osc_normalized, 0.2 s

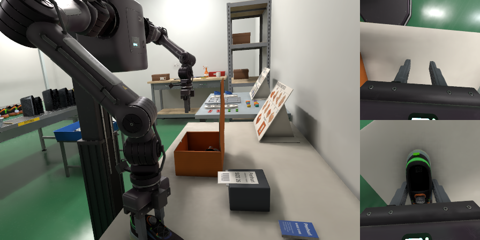R 317 -480 838, 0 0 -100, 36 93 0, 50. L 239 370 956, -1 0 -100, 0 100 0, 40. Base. Camera 521 -937 1224, -24 94 -23, 97 23 -7

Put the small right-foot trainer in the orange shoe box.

[0.001, 0.002, 0.005, 0.000, 0.000, 0.000, 0.31, 0.000, 0.000, 0.000, 0.000, 0.000, 0.000, 0.27, 0.000, 0.000, 0.000]
